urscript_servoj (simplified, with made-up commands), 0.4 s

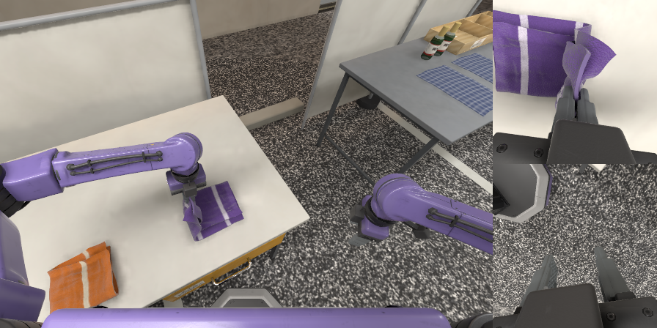R joints 79 92 80 140 -79 -92 7, 316 -304 930, 0 0 -100, 94 -33 -1, 51. L joints 85 47 80 115 -65 -106 -54, 420 173 934, -6 13 -99, -40 91 15, 7. Torso joints 817. Base. Head 0 54. Camera 123 0 1523, 58 0 -81, 0 -100 0
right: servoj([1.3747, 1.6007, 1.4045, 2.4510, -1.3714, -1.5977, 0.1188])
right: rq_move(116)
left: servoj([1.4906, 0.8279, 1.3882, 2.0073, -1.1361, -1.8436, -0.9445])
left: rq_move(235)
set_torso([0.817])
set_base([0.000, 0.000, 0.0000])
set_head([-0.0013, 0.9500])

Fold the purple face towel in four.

right: servoj([1.3764, 1.5842, 1.4060, 2.4443, -1.3681, -1.6015, 0.1299])
left: servoj([1.4757, 0.9589, 1.3932, 2.0848, -1.1460, -1.8552, -0.9092])
left: rq_move(241)
set_base([0.000, 0.000, -0.0578])
set_head([-0.0029, 0.9495])
